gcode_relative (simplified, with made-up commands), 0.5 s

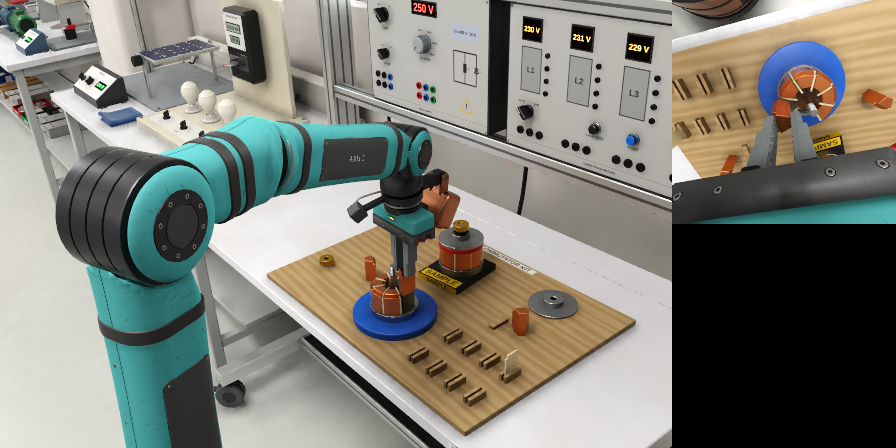R 546 305 138, 0 3 -100, -17 99 3, 17. Camera 30 -612 796, 35 81 -47, 90 -44 -9

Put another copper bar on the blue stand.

G91 G1 X-0.4 Y2.1 Z-11.6 A0.0 B-0.4 C-0.5 S0.0
